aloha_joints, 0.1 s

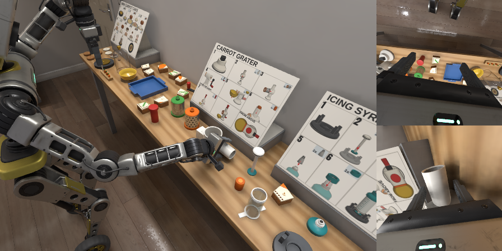R joints 43 34 -4 52 56 -49 -126, 673 -455 895, 81 13 -57, -57 -9 -82, 67. L joints 125 14 -84 91 -55 102 -97, 342 -2 1195, 0 0 -100, 0 100 0, 110. Torso joints 410. Base. Camera 238 -893 1558, 38 64 -67, 86 -51 0
[2.176, 0.239, -1.468, 1.589, -0.967, 1.779, -1.694, 1.00, 0.742, 0.585, -0.061, 0.905, 0.975, -0.862, -2.195, 0.61, 0.410, 0.000, 0.000, 0.000]

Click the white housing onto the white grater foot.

[2.176, 0.239, -1.468, 1.589, -0.966, 1.779, -1.694, 1.00, 0.746, 0.585, -0.062, 0.902, 0.976, -0.864, -2.196, 0.33, 0.410, 0.000, 0.000, 0.000]
